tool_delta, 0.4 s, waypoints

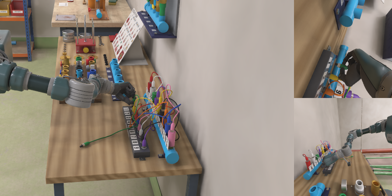R -13 848 1670, 82 50 -27, 31 -1 95, 2, tips 18 35 107, 19 58 109, 7 45 61, -10 44 55, -23 42 50. Base. Camera 915, 2 44 90, 100 -5 0

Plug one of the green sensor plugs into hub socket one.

R509499501500500500498t501515492i502484490m500500501r500500500l501500500 B500500500
